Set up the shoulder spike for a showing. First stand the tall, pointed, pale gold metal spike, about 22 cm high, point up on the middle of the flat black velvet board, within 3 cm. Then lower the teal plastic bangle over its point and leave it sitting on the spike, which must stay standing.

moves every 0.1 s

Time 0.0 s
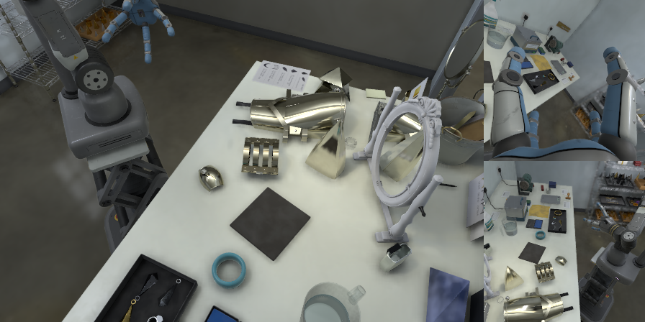C551 R441602421508516402400506493126t500427623i572500623m500572623r428500623e379579443

R500499499
Rt500497499i503500499m500503499r497500499
Rt500488494i513500494m500513494r487500494
Rt500477485i524500485m500524485r476500485
Rt500473479i527500479m500527479r473500479
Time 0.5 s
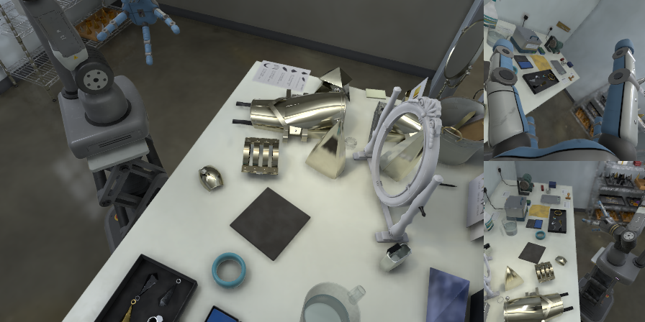C551 R441601421508516402400506493126t500411614i589500615m500589615r411500615e379579443

Rt500479482i521500481m500521481r479500481
hold
hold
hold
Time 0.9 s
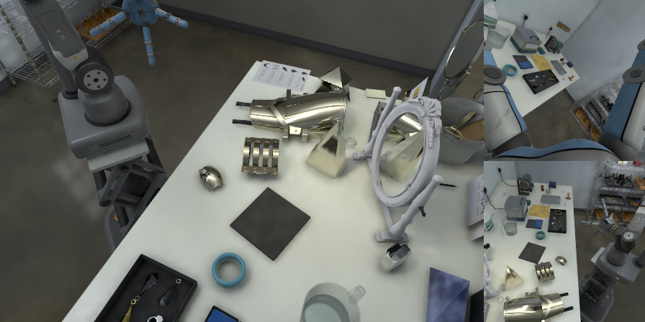C551 R441601421508516402400506493126t500396600i604500601m500604601r396500601e379579443

R500500499501500499500t500499499i500500501m500500501r500500501
R502500499503501496500t500509508i487500511m500487511r513500511
R504501499507503491500t500512510i488500510m500488510r512500510
R508503499512506484500t500509507i493500505m500493505r507500505
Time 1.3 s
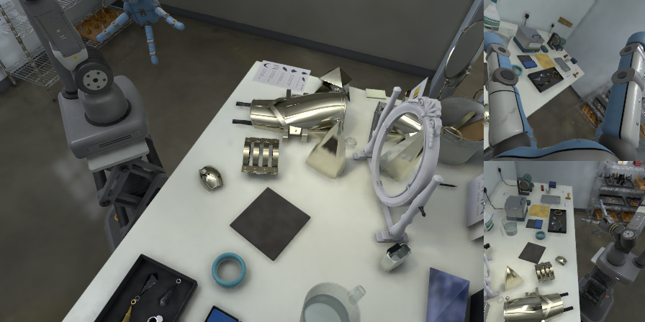C551 R442602421507521402401513496126t500407611i594500611m500594611r406500611e380578444

R512504499516509477500t500499497i500500499m500500499r500500499
R514505499520512471500t500498496
R515505499522514468500t500505503i512500489m500512489r488500489
R516506499522517466500t500510508i515500486m500515486r485500486
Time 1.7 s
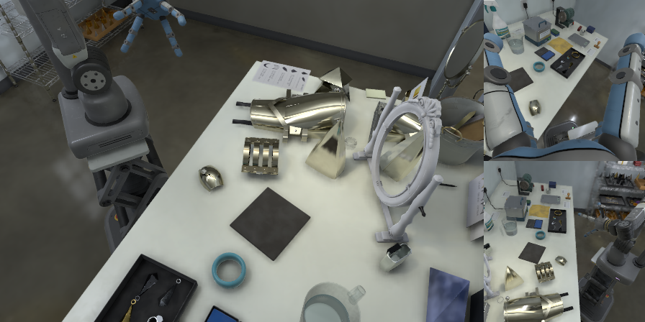C551 R448605421505548413419553525126t500410612i595500610m500595610r405500610e382578446

R517507499521519466500t500512509
R517507499520520467500t500508505i496500504m500496504r504500504
R518507498520522468500i495500504m500495504r505500504
R518507498520524469500t500502501i490500508m500490508r510500508
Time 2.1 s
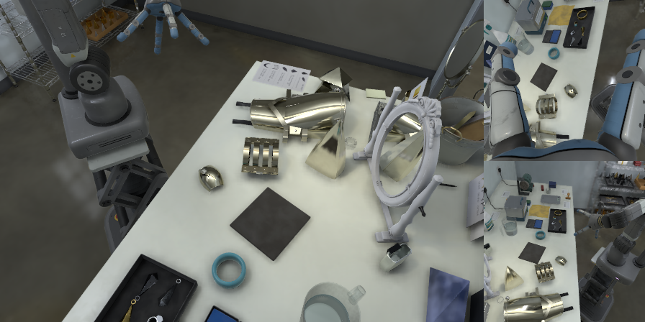C551 R456609421509570429465569563126t500420619i596500608m500596608r404500608e384578448

R518508499519525469500i494500503m500494503r506500503
R517509499519526470500i499500500m500499500r501500500
R517509498519527472500i498500500m500498500r502500500
R518509498519529473500i492500504m500492504r508500504
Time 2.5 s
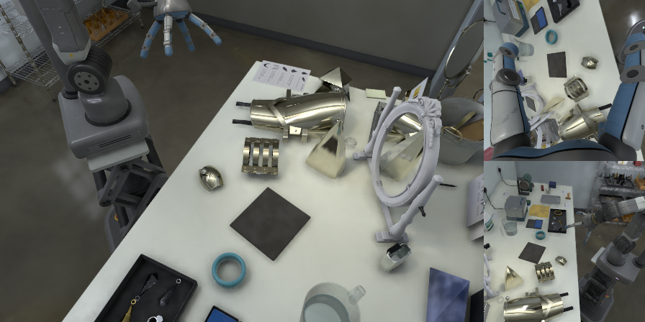C551 R464613421517582445522551583126t500421620i591500612m500591612r409500612e387577450

R519509499520530474500i490500506m500490506r510500506
R519510499520530475500i491500506m500491506r509500506
R519510499520531476500
R519510499521532478500i496500503m500496503r504500503
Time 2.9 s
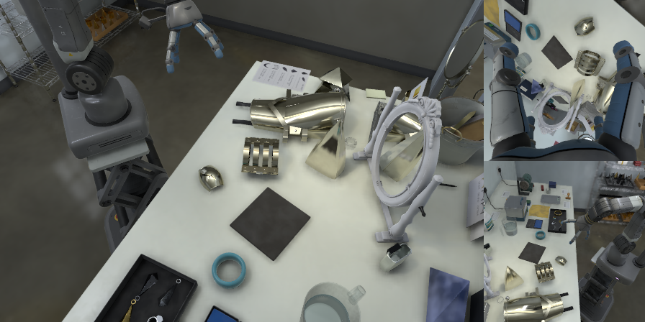C551 R473618421528588461570509571126t500421620i581500618m500581618r419500618e389577450

R520511499521532479500t500512505i482500507m500482507r518500507
R520511498522533480500t500499499i498500501m500498501r502500501
R520512499522533481500t500498498
R520512499522533482500t500494497
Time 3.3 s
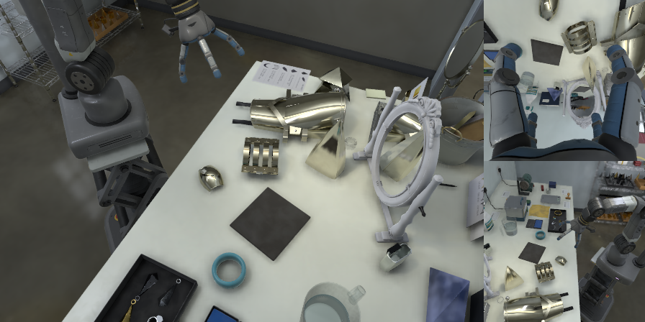C551 R482623421539589474591468526126t500422620i577500620m500577620r423500620e393577449

R520513499523533484500
R521513499524534484500
R522513499523534485500
R522514499524534486500
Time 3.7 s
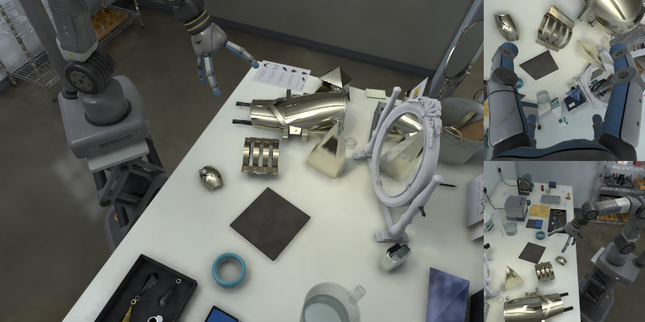C551 R491629421549586483579449467126t500421619i579500620m500579620r421500620e397578448

R523515499524534486500
R525516499524535486500
R527518500524534486500
R528520500524534486500
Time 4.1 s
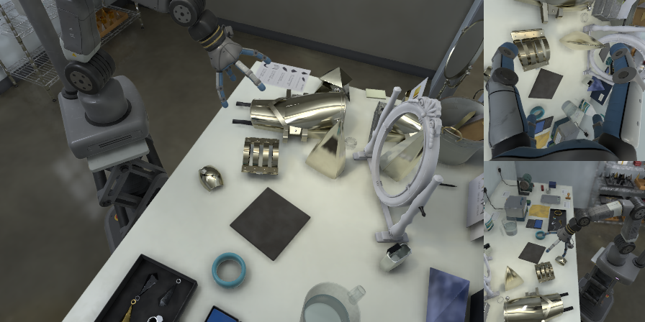C551 R503637421559580486539457418126t500421619i579500620m500579620r421500620e404579446

R529520500525534486500
R530521500526533486500
R530521500527532486500
R531522499528531485500
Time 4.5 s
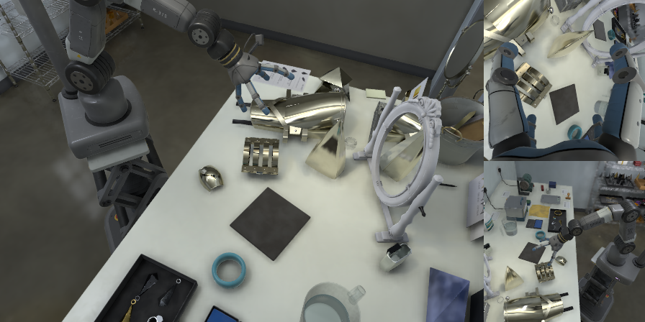C551 R515645421567573486494486401126t500421619i579500620m500579620r421500620e414582444

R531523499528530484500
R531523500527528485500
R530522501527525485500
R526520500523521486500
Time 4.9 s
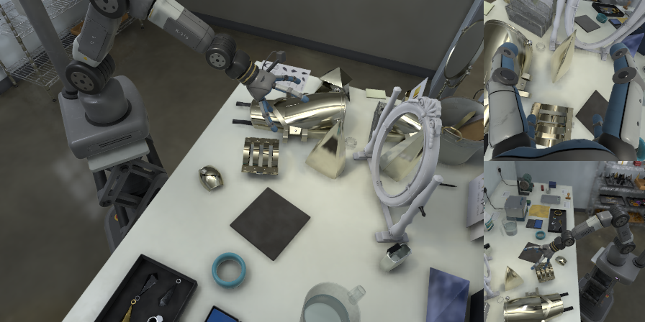C551 R531656421577562485455536418126t500421619i579500620m500579620r421500620e426588443

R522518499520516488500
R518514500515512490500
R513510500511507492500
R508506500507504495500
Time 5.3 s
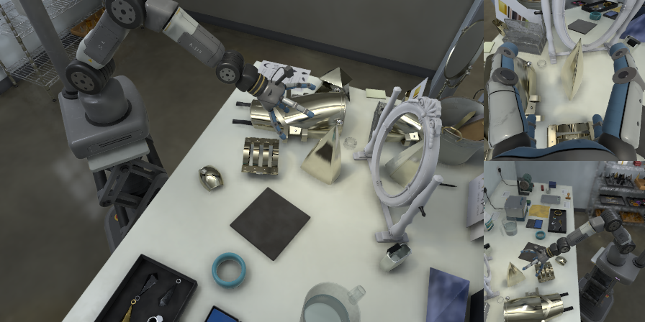C551 R538662421583554484450558436126t500421619i579500620m500579620r421500620e434594442

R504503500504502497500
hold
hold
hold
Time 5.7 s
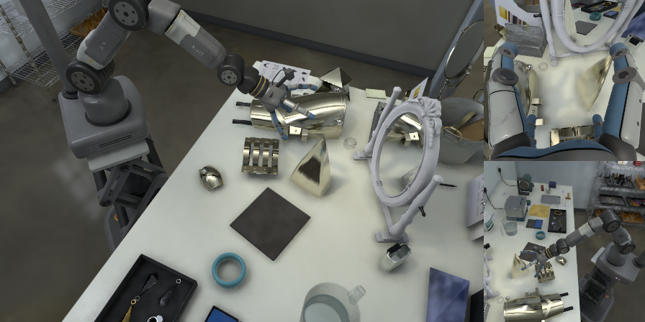C551 R539663421583553484450560438126t500421619i579500620m500579620r421500620e435595441

R499499499
R500500498t500506504i496500503m500496503r504500503
R503502494499501498500
R507505488499503495500i495500503m500495503r505500503
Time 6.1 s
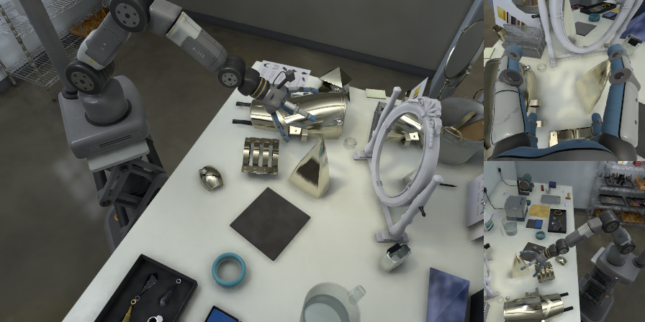C551 R540663420584552484450560437126t500425622i577500621m500577621r423500621e436596441

R513509479499504492500t500504501i492500503m500492503r508500503
R518512471498504490500t500513504i478500506m500478506r522500506
R521516467497504489500t500501500i493500503m500493503r507500503
R522519467497505489500t500497499i505500498m500505498r495500498
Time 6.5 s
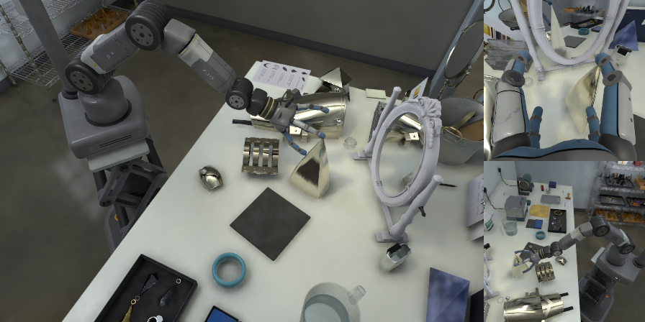C551 R549669408589538477456565439118t500432625i564500626m500563626r437500626e444605436

R520521473497504490500
R517522479498503492500i508500497m500508497
R514523485498502494500r497500499
R512524489499501495500i501500500
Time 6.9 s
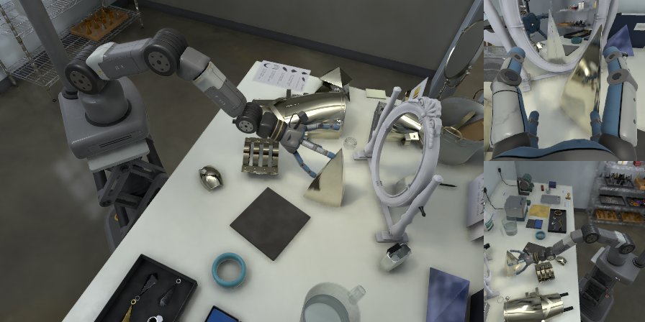C551 R556679399592528472460568438126t500427623i573500623m500573623r427500623e451620432

R510525492499501496500
R508524495
R506520497499500499500
R504514498i498500501
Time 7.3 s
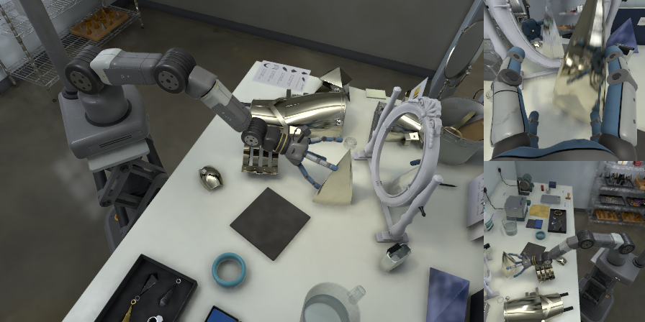C551 R560689397592525471462568438126t500427623i574500623m500573623r427500623e455633430

R501507499500500499500i498500501
hold
Ri497500501
Rt500505500i498500500m500494500r506500500
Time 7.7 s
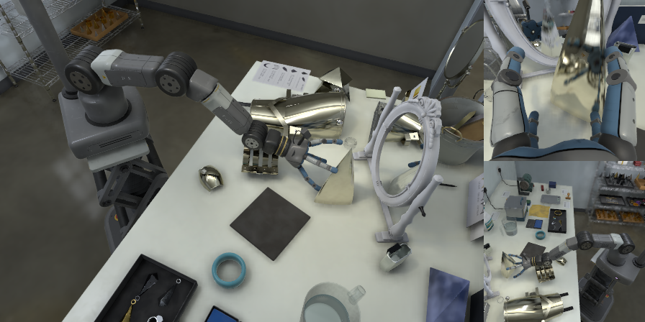C551 R560690397593524471462569438126t500427623i573500623m500573623r428500623e455635430

Rt500512500i499500500m500488500r512500500
Rt500512500m500488500r512500500
Rt500510500m500488500r511500500
R499498500t500506500m500488500r511500500
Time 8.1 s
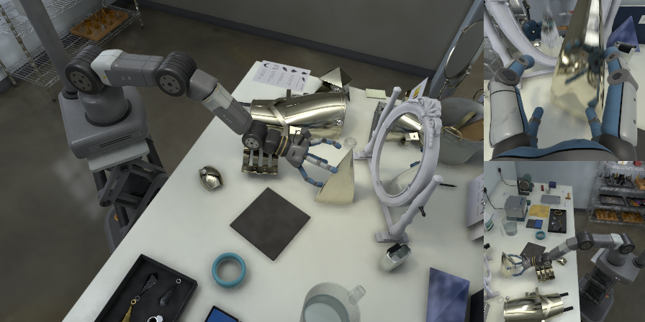C551 R560690397593524471462569438103t500441623i573500623m500558623r442500624e455635430

Rt500505500m500488500r511500500
Rt500504500m500488500r511500500
Rt500504500m500488500r511500500
Rt500505500m500488500r511500500
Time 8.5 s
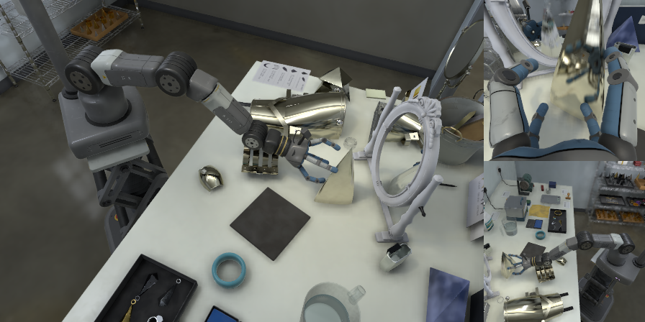C551 R560690397593524471463569438084t500447623i573500623m500544623r455500624e455635430

Rt500506500m500488500r511500500
Rt500507500m500488500r512500500
Rt500506500m500488500r512500500
Rt500506500m500488500r513500500
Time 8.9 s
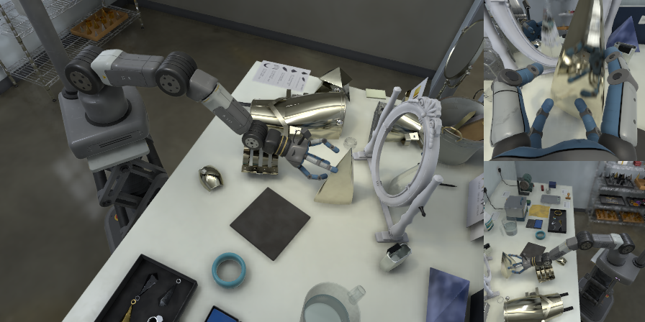C551 R560690397593524471463569438062t500455623i573500623m500530623r469500624e455635430

Rt500506500m500488500r513500500
Rt500510500m500487500r513500500
Rt500512500m500487500r514500499
Rt500512499m500487499r513500499
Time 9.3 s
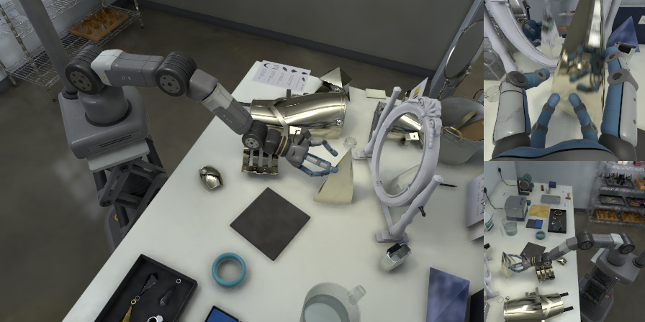C551 R560690397593524471462569438037t500466623i573500623m500516624r484500624e455635430

Rt500513499m500493499r507500499
Rt500512500m500495500r505500500
Rt500511500r503500500
Rt500511500m500498500
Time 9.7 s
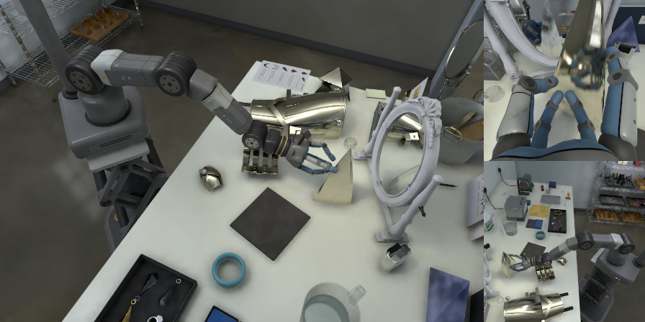C551 R560690397593524471462569438016t500481623i573500623m500510624r490500623e455635430

Rt500512500
Rt500506497i484500504m500488494r512500494
Rt500515490i462500503m500474482r525500482
Rt500521482i444500496m500462466r537500466
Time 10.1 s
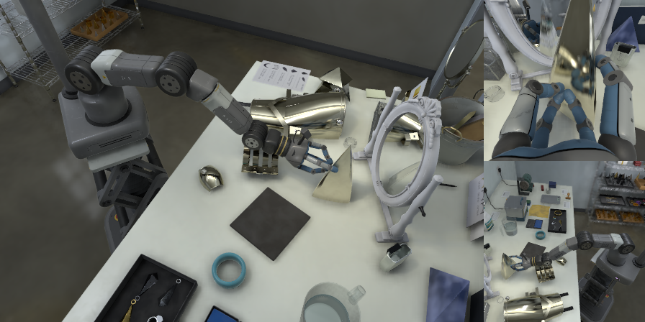C551 R560690397593524471462569438000t500493619i550500627m500505621r494500621e455635430

Rt500521483i448500490m500462462r537500463
Rt500515490i473500492m500467472r534500472
Rt500512495i502500499m500472484r530500483
Rt500506499i524500505m500479492r523500491
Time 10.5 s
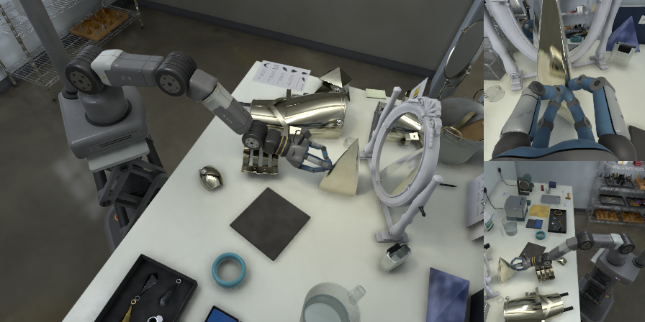C551 R560690397593524471462569438000t500495619i520500621m500504624r494500625e455635430

Rt500501502i532500505m500497496r505500495
Rt500495503i518500503m500508498r494500498
Ri485500498r494500497
Ri486500498
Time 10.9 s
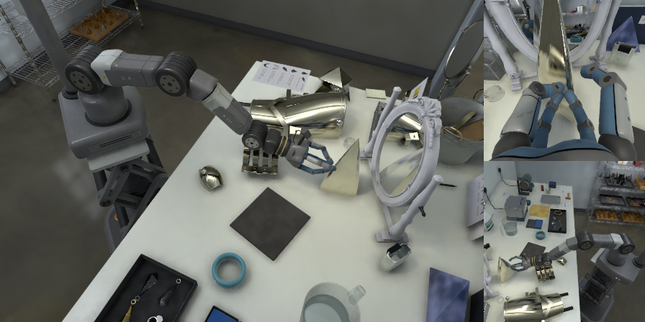C551 R560690397593524471462569438005t500491622i533500625m500510623r489500623e455635430

Ri484500498m500503500r498500500
Ri486500499m500501500r500500501
Ri487500499r501500500
Ri487500500m500499500
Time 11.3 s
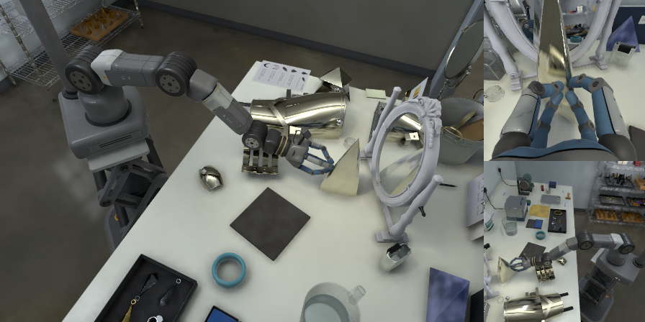C551 R560690397593524471462569438008t500490623i518500623m500511623r488500624e455635430

Rt500504498i493500497m500494497r508500496
Rt500505497i494500496m500492495r509500495
Rt500506497i495500495m500491495r510500495
Rt500502499i500500499m500496498r505500498
Rt500501500i503500501m500499500r502500499
hold
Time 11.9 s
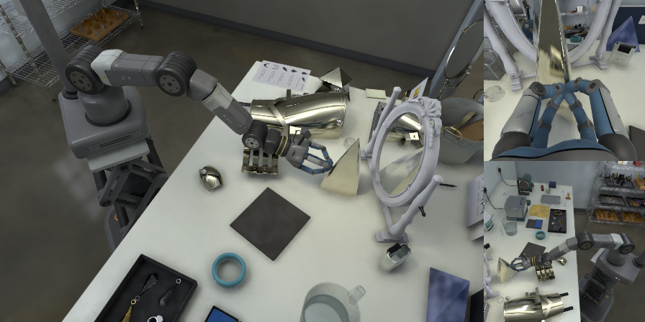C551 R560690397593524471462569438001t500493622i513500620m500507621r492500622e455635430

Rt500501500
Rr503500499
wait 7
Rm500498499
hold
R499497499
hold
hold
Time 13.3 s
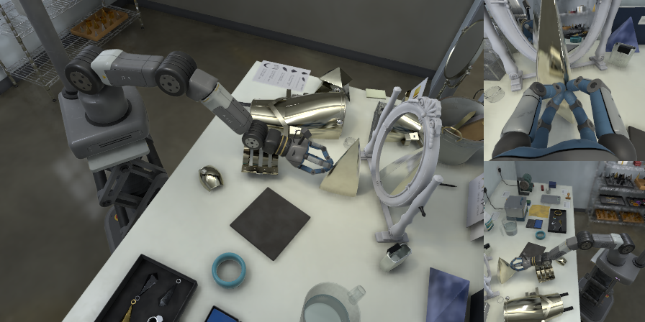C551 R560690397593524471463569438001t500493622i513500621m500507621r492500622e455635430

hold
R496494501501500498500
R492490502501501495500t500501500i501500501m500499500r502500499
R492486503502501491500t500486505i514500505m500513505r487500504
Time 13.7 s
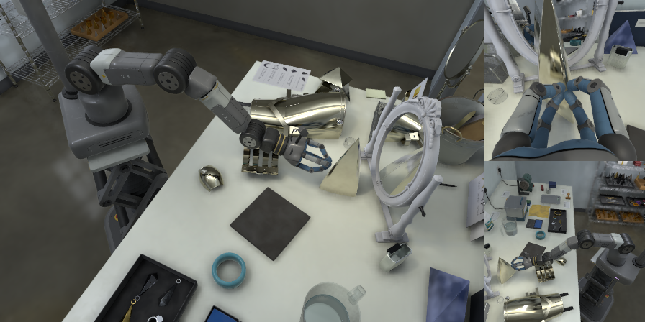C551 R559687397593520471466571439002t500492622i514500621m500508622r492500622e455633430

R494483504504501488500t500459507i540500507m500543508r457500507
R497482504504500486500t500442501i554500501m500561501r439500501
R500482503504500484500t500450496i546500497m500552496r448500496
R501484503504500485500t500470494
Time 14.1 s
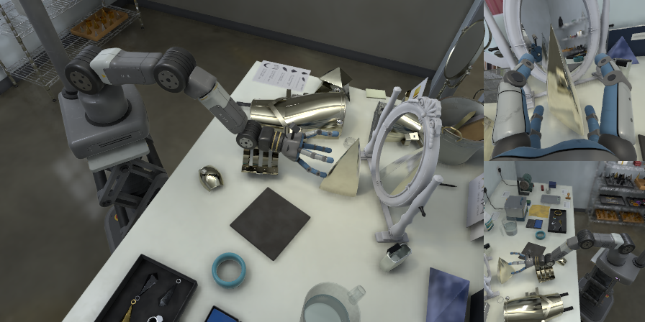C551 R558680399596502471482580444117t500434625i566500625m500564626r435500626e455632431

R501486503504500487500
R500488502503500490500t500497498
R500490502503499492500
R500493501502499495500m500501500
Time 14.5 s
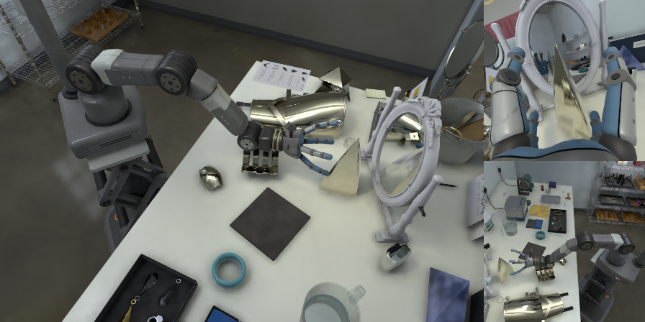C551 R559675400595490472494585447126t500428623i573500623m500572623r428500623e456635431

R499496500501500497500
R499497500500500498500
hold
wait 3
R499498500
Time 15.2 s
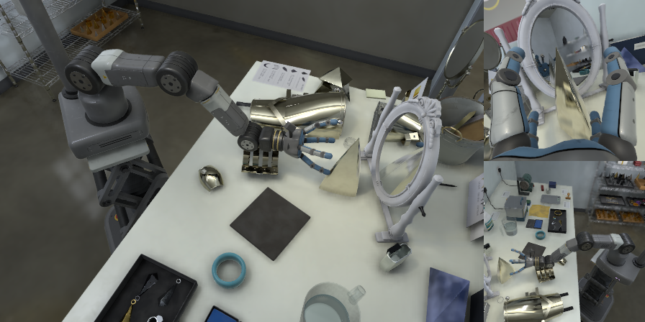C551 R559675400595488472495585448126t500428623i573500623m500573623r427500623e456636431

Re499500501
Re498501501
Re498503501
R499497500e497502501
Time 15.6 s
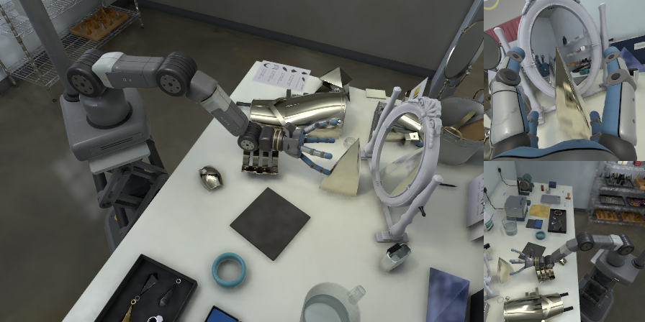C551 R559675400595488472495585448126t500428623i573500623m500573623r427500623e455636431

Re497502501
Re497504501
Re496504501
Re496506501
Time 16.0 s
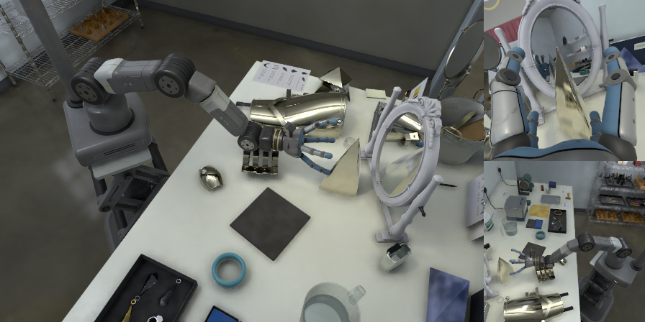C551 R559674400595488472495585448126t500428623i573500623m500573623r427500623e454638432

Re495506501
Re495507502
Re495507502
Re495507502
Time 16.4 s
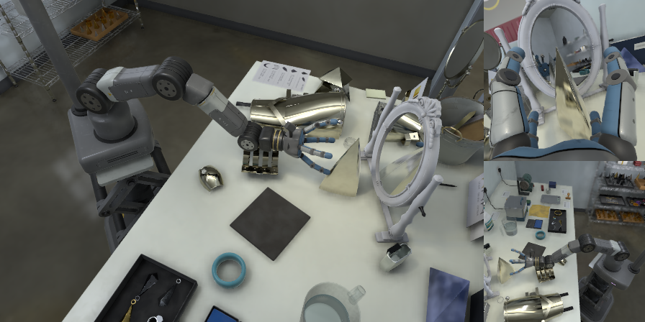C551 R559675400595488472495585448126t500428623i573500623m500573623r427500623e452641432

Re495508501
Re495508501
R499499500e496508501
Re497507501
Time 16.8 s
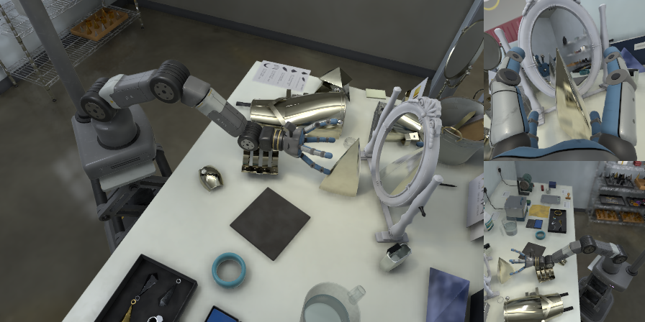C551 R559674400595488472495585447126t500428623i573500623m500573623r427500623e449644433

Re497506501
R499498499
R499500499e499504500
hold
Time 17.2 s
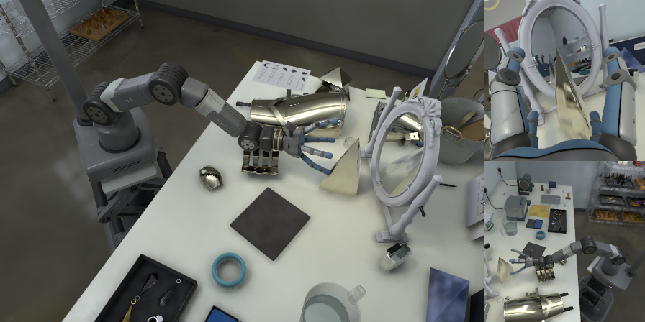C551 R559674400595488472495585447126t500428623i573500623m500573623r427500623e448646433

hold
hold
hold
hold
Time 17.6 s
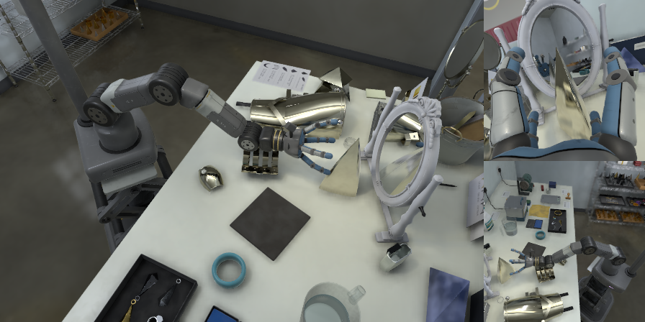C551 R559675400595488472495585447126t500428623i573500623m500573623r427500623e448646433

R507498497t500506500i489500500m500489500r511500500
R515498494t500512500i488500500m500488500r513500500
R519499492t500512501i489500500m500489500r511500500
R519499493501500500500t500510500i497500499m500497499r504500499
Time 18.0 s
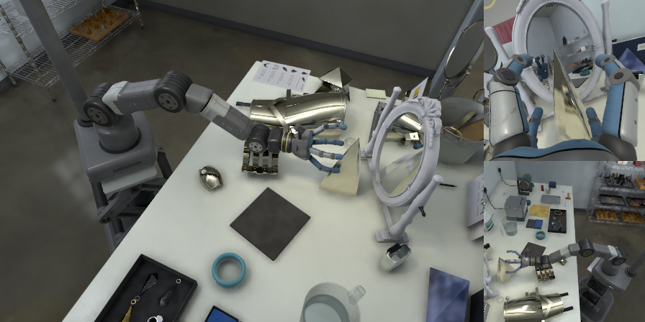C551 R565674398595488472495585448108t500439623i560500624m500560624r440500623e451652432

R517498494i497500500m500496500r504500500
R514498496t500501501i496500501m500496501r505500501
R513499496t500508502i477500500m500477500r523500500
R514499497t500501500i499500500m500499500r502500500
